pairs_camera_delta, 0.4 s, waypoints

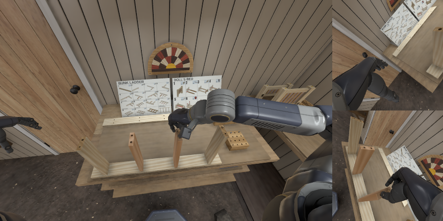R 45 89 497, 1 71 71, -72 -48 49, 9, tips 17 30 126, 15 63 126, 7 44 74, -10 40 66, -21 39 59. L -573 110 487, 0 71 71, -23 69 -69, 94, tips 15 8 124, 21 -102 126, 4 -101 125, -12 -102 121, -28 -100 105. Base. Head -4 45. Camera 1590, 0 -71 -71

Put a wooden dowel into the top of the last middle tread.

R: position x=+33 y=-33 z=+19 rotation rx=-2.0 ry=-0.7 rz=-0.5 grip=+1 thumb thumb_x=-1 thumb_y=+1 thumb_z=-1 index index_x=+0 index_y=+0 index_z=+0 middle middle_x=+0 middle_y=+0 middle_z=+0 ring ring_x=+0 ring_y=+0 ring_z=+0 little little_x=-1 little_y=+0 little_z=-1 | L: position x=+0 y=+0 z=-1 grip=+1 thumb thumb_x=+0 thumb_y=+0 thumb_z=+0 index index_x=+0 index_y=+0 index_z=+0 middle middle_x=+0 middle_y=+0 middle_z=+0 ring ring_x=+0 ring_y=+0 ring_z=+0 little little_x=+0 little_y=-1 little_z=+0 | base forward=+0 left=+0 turn_left=+0.0
